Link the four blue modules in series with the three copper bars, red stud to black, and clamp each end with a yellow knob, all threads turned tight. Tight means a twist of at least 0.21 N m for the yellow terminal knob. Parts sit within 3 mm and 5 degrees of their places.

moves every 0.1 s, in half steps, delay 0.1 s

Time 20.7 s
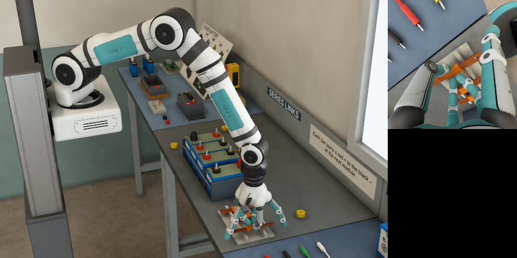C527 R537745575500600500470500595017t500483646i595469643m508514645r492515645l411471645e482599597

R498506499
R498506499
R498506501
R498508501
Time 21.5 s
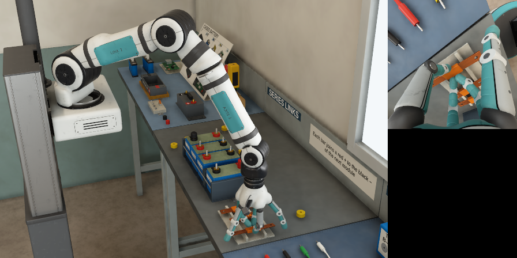C527 R537746575500600500470500595017t500482646i595469643m507514644r493514644l411471645e482600597

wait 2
Rt500509495m499493496r501493496
R498496501501498498500t500504499i502500499m500497499r500497499
R496482501t500499500i501500500m500501500r500501500
R496466499
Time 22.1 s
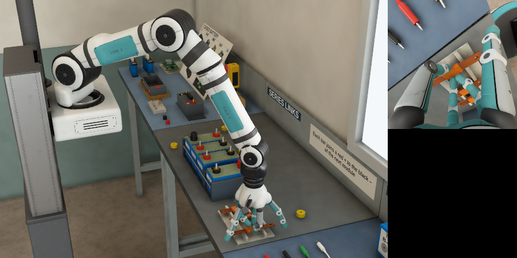C527 R537746575500600500469500595018t500482646i595469643m507515645r492515645l411471645e482599597

R498460499m501501500r499501500
R498468501t500498500i502499499m502501500r498501500l497499499
R497480503t500495500i510497493m505504501r495504501l488496494
R497490503t500495500i512496491m505504501l487496492
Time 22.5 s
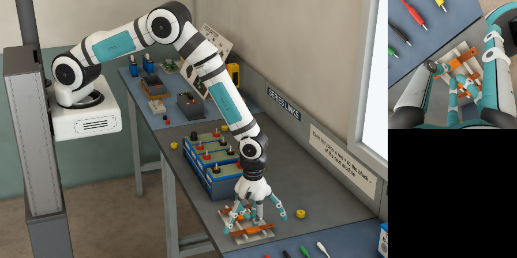C527 R536739575501600500469500595021t500481646i597468642m508516645r491516645l409470644e480594597

Rt500496500i508497494m505503501r496503501l485495490
Ri510497492m503502501r497502501l488496491
Ri507498494m502501501l490497492
Ri507498494l493498495
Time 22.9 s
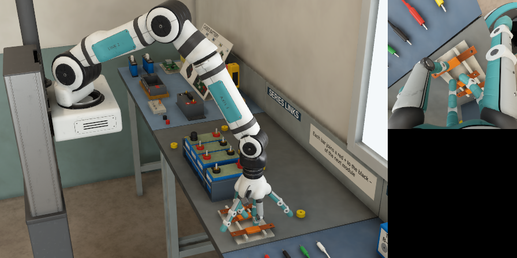C527 R536738576501600500469500595031t500476646i607465634m513519646r487519646l393465634e479593598

Ri504499496
Ri503499497
hold
Rl499500499
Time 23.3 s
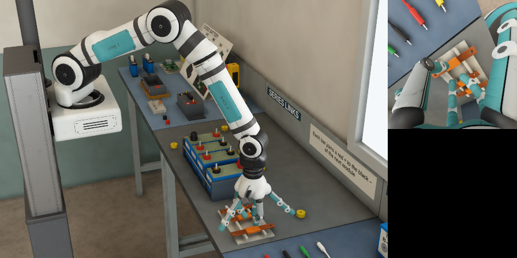C527 R536738576501600500469500595032t500476646i612463630m514520646r486520646l388464630e480593598

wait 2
R498514499
R498532499499500502500
R498540499
R498538499500498500500
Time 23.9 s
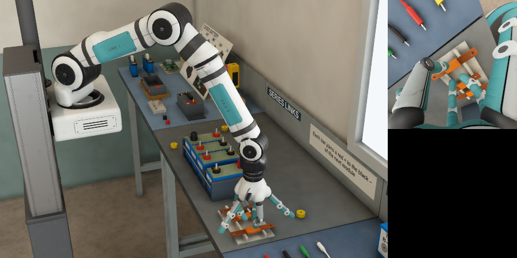C527 R536742575500600500469500595032t500476646i613463629m514520646r486520646l389464631e481596597

R498528499
R498514499t500501500m499499500r500499500
R498504499t500504500m498496500r502497500
R498502501
